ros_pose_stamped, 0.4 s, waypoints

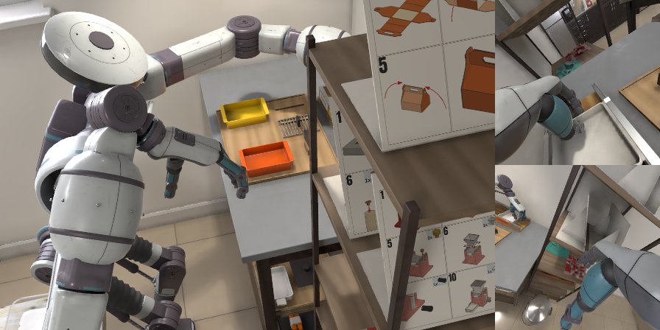R 383 -342 1305, 0 0 -100, 100 0 0, 119, tips 21 -14 152, 30 130 154, 6 130 155. L 856 220 916, -3 -4 -100, -15 99 -4, 13, tips 21 -41 153, 34 -75 154, 9 -75 154. Base. Camera 535 -1091 2038, -6 74 -67, 99 -1 -10
right_pose: {position: {x: 0.3831, y: -0.3416, z: 1.3049}, orientation: {x: 0.707, y: 0.707, z: 0.000, w: 0.001}}
right_gripper: {position: 0.1190}
right_thumb: {thumb_x: 0.0213, thumb_y: -0.0136, thumb_z: 0.1519}
right_index: {index_x: 0.0299, index_y: 0.1296, index_z: 0.1536}
right_middle: {middle_x: 0.0057, middle_y: 0.1303, middle_z: 0.1545}
left_pose: {position: {x: 0.8556, y: 0.2196, z: 0.9156}, orientation: {x: 0.074, y: -0.997, z: 0.019, w: 0.018}}
left_gripper: {position: 0.0134}
left_thumb: {thumb_x: 0.0213, thumb_y: -0.0412, thumb_z: 0.1527}
left_index: {index_x: 0.0337, index_y: -0.0750, index_z: 0.1543}
left_middle: {middle_x: 0.0090, middle_y: -0.0750, middle_z: 0.1542}
base: {forward: 0.0000, left: 0.0000, turn_left: 0.000}

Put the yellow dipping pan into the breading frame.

right_pose: {position: {x: 0.3829, y: -0.3417, z: 1.3046}, orientation: {x: 0.707, y: 0.707, z: -0.001, w: 0.001}}
right_thumb: {thumb_x: 0.0212, thumb_y: -0.0135, thumb_z: 0.1519}
right_index: {index_x: 0.0300, index_y: 0.1295, index_z: 0.1536}
left_pose: {position: {x: 0.8468, y: 0.2766, z: 0.9154}, orientation: {x: 0.101, y: -0.995, z: 0.020, w: 0.017}}
left_gripper: {position: 0.0133}
left_thumb: {thumb_x: 0.0211, thumb_y: -0.0408, thumb_z: 0.1528}
left_index: {index_x: 0.0331, index_y: -0.0747, index_z: 0.1541}
base: {forward: -0.0056, left: -0.0083, turn_left: -0.053}
